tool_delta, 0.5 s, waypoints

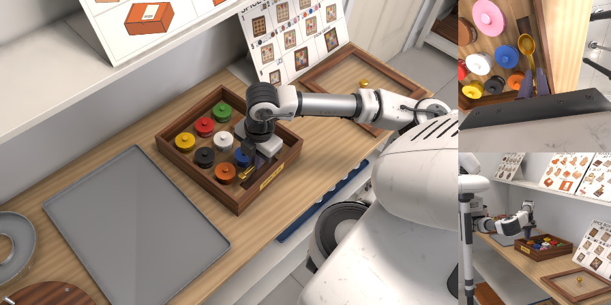R 72 860 576, -1 100 -1, 73 0 -69, 9. Base. Camera 967, 1 82 58, 100 -1 0

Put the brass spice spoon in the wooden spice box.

R525496504500500499491 B500500500
